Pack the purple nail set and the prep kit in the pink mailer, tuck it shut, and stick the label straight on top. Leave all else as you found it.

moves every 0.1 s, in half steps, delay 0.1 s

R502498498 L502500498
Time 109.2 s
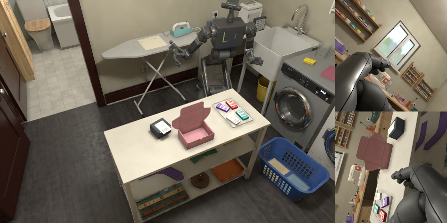C543 R525795740577490437444536425096t515488623i521606624m504606625r487607622l472604602e539840839 L685810749438483424425542551096t515512623i521394624m504394625r487393622l472396602e710849870

hold
Li501500500r500511501l500502501
Li502500500m501500500r500542494l502524507
Lm502500500r502563467l506554496
Lr503549448l507560468
Li501500500r502521458l505536455
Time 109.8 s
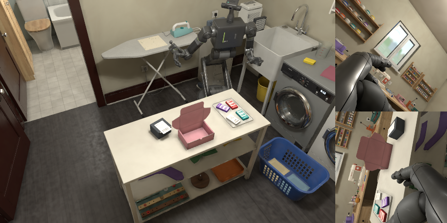C543 R525795740577489437444536425096t515488623i521606624m504606625r487607622l472604602e539840839 L685810748438483424426542551096t515512623i523395624m505394625r489451601l476440605e710849870

Ll501510466
Ll500499485
Lr500500498
Lr500500498l500499497
Ri501500500r500489501l500498501 Lr500500498
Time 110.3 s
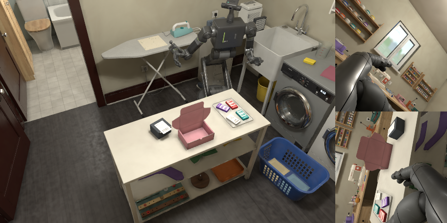C543 R525795740577489438444536425096t515488623i521606624m504606625r487607622l472604602e539840839 L685810748438483424426542551096t515512623i524395624m506394625r490461569l478461561e710849870

Ri502500500m501500500r500458494l502476507 Lr500500498
Rm502500500r502437467l506446496
Rm502500500r503451448l507440468 Lr500499499l501500500
Ri501500500r502479458l505464455 Lr500499499
Rl501490466
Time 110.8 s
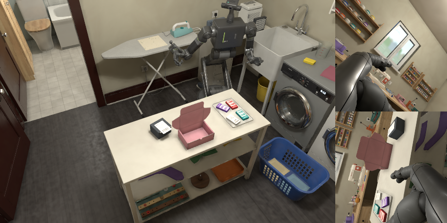C543 R525795740577489438444536425096t515488623i523606624m506606625r490540579l478540585e539840839 L685810748438483424426542551096t515512623i524395624m506394625r490460567l479461560e710849870

Rl500501485
Rr500500498
R504492499r500500498l500501497 L502492500e496494503
R502478500r500500498e499480506 L502478500e494482503
R502458500r500500498e495460509 L502460500e490468501
